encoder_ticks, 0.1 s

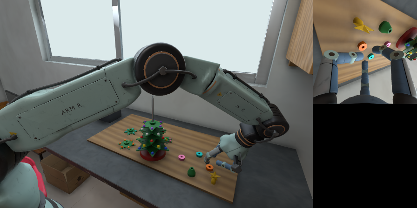R joints 40 55 61 31 79 -135, 497 -292 57, 6 51 -86, 11 85 51, 30, tips 0 -12 132, 24 14 147, -24 14 147. Torso joints 278. Base. Camera -35 -435 482, 73 58 -36, 62 -78 0
2502,2671,2744,2400,2945,511,30,0,-12,132,24,14,147,-24,14,147,278,0,0,2048

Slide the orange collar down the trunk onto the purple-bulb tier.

2501,2687,2743,2402,2932,505,30,0,-12,132,25,14,147,-24,14,147,278,0,0,2048
